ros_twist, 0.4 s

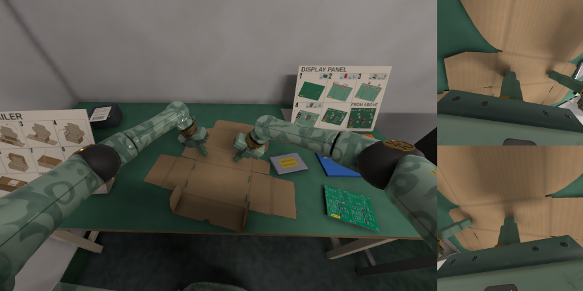R 580 -21 820, 6 41 -91, -12 -90 -41, 0. L 597 118 821, -6 -41 -91, -13 -90 41, 0. Base. Camera 155 9 1349, 68 7 -73, 11 -99 0

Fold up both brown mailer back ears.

right_twist: {linear: {x: -0.021, y: -0.107, z: 0.030}, angular: {x: -0.31, y: 0.06, z: -0.02}}
right_gripper: {position: 0.000}
left_twist: {linear: {x: 0.003, y: 0.026, z: 0.030}, angular: {x: 0.33, y: -0.05, z: -0.04}}
left_gripper: {position: 0.000}
cmd_vel: {linear: {x: 0.000, y: 0.000}, angular: {z: 0.000}}
